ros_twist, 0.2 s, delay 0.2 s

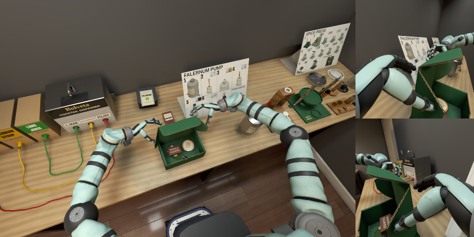R 585 -122 1075, -42 73 -54, 77 60 21, 79, tips 13 -8 104, 17 82 105, 3 85 105. L 579 99 1077, -39 -75 -53, -79 57 -21, 76, tips 12 4 104, 18 -82 106, 3 -85 105. Base. Camera 226 150 1797, 47 -20 -86, -33 -94 5

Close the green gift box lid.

right_twist: {linear: {x: -0.037, y: 0.065, z: -0.004}, angular: {x: -0.01, y: -0.13, z: 0.01}}
right_gripper: {position: 0.060}
right_thumb: {thumb_x: 0.001, thumb_y: 0.060, thumb_z: 0.009}
right_index: {index_x: 0.000, index_y: -0.043, index_z: 0.005}
right_middle: {middle_x: 0.000, middle_y: -0.014, middle_z: 0.000}
left_twist: {linear: {x: -0.039, y: -0.061, z: -0.007}, angular: {x: 0.00, y: -0.17, z: 0.02}}
left_gripper: {position: 0.063}
left_thumb: {thumb_x: 0.003, thumb_y: -0.047, thumb_z: 0.003}
left_index: {index_x: 0.000, index_y: 0.026, index_z: 0.003}
left_middle: {middle_x: 0.000, middle_y: 0.011, middle_z: 0.000}
cmd_vel: {linear: {x: 0.000, y: 0.000}, angular: {z: 0.00}}
